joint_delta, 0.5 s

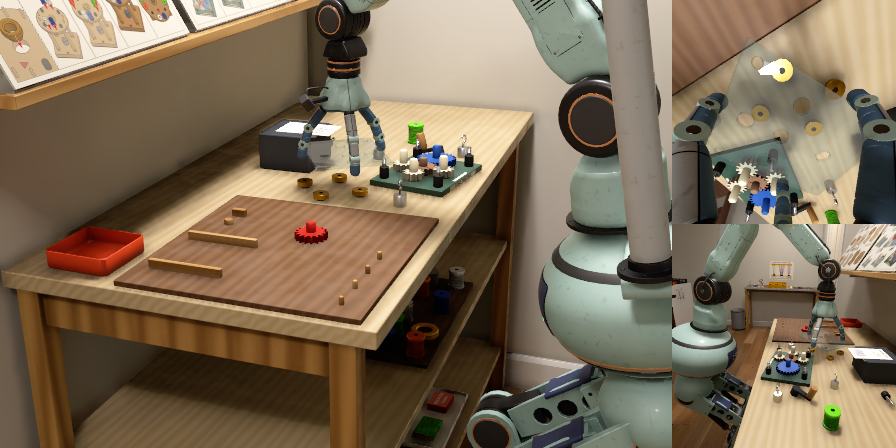R joints 17 17 106 4 47 39, 426 -139 70, -1 -1 -100, 52 -85 0, 142, tips 0 -77 148, 73 40 145, -77 42 143. Torso joints 155. Base. Camera -100 1387 554, 32 -88 -36, -94 -33 -1

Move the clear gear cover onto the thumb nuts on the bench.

R470570484503442417492t500512503i473489507m527491508 B500500500
